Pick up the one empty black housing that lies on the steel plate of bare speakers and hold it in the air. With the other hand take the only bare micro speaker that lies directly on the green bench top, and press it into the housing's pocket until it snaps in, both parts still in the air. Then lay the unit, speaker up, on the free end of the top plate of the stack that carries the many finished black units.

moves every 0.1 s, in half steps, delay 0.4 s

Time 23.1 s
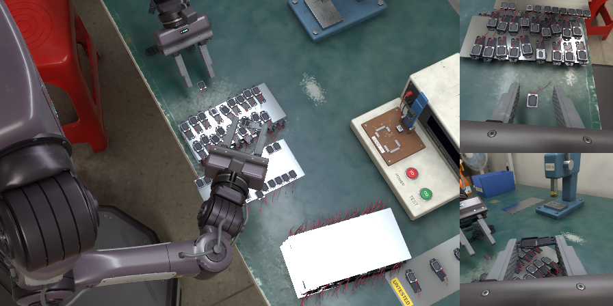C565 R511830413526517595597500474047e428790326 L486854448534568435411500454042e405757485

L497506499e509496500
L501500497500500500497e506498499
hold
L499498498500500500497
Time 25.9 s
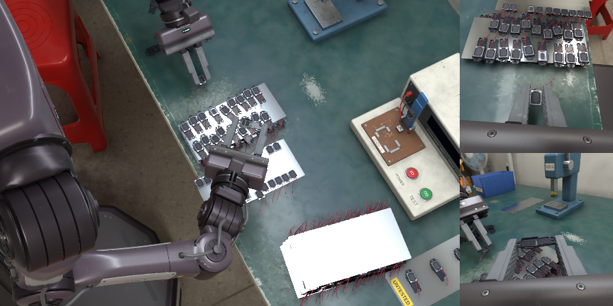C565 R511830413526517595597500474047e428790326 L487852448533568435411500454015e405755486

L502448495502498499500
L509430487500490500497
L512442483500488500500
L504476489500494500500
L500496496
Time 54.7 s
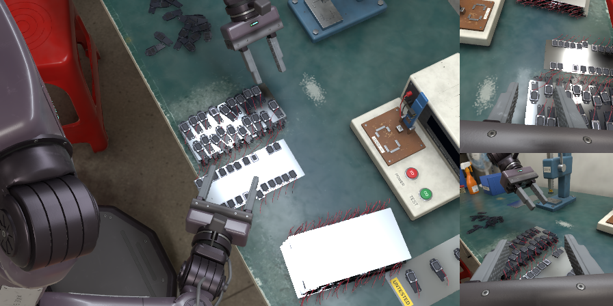C565 R503824384526517595597500474071e417786311 L521833442537567435413500450045e428748481

hold
hold
hold
hold
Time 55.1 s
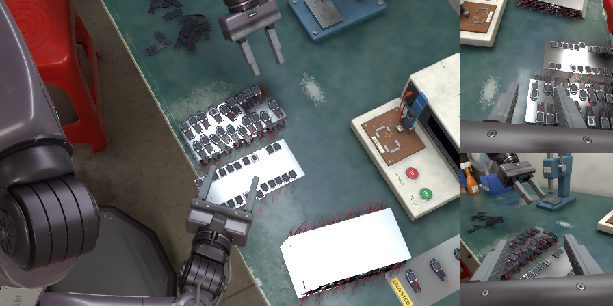C565 R503824384526517595597500474071e417785311 L520831443537566435413500450045e427747482

hold
hold
hold
hold
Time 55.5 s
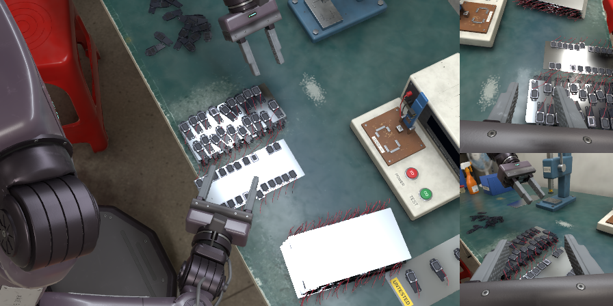C565 R503824384526517595597500474071e417785312 L520831443537566435413500450045e427747482

hold
hold
hold
hold
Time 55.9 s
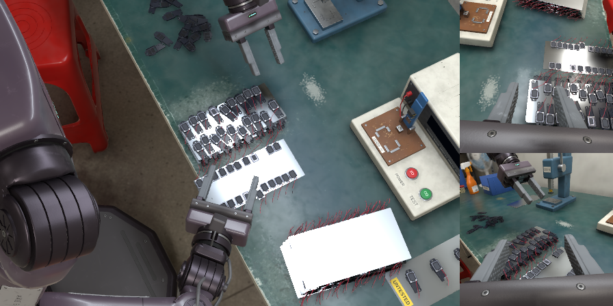C565 R503824384526517595597500474071e417785312 L520831443537566435413500450045e427747482

done
